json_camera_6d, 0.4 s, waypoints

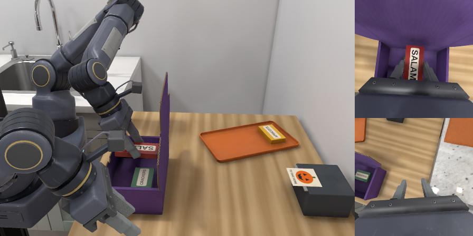R -82 174 543, 52 65 55, 30 46 -83, 40. L -106 76 840, 46 78 41, -4 48 -87, 50. Base. Camera 596, 0 -88 -48
{"right": {"position": [-0.082, 0.174, 0.543], "rotation": [0.798, -0.601, -0.046, 0.301, 0.463, -0.834], "gripper": 0.040}, "left": {"position": [-0.106, 0.076, 0.840], "rotation": [0.885, -0.388, -0.259, -0.044, 0.484, -0.874], "gripper": 0.050}, "base": [0.000, 0.000, 0.000]}

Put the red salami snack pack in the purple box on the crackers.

{"right": {"position": [-0.082, 0.174, 0.543], "rotation": [0.798, -0.601, -0.046, 0.301, 0.463, -0.833], "gripper": 0.040}, "left": {"position": [-0.101, 0.121, 0.864], "rotation": [0.885, -0.387, -0.259, -0.045, 0.483, -0.875], "gripper": 0.048}, "base": [0.000, 0.000, 0.000]}
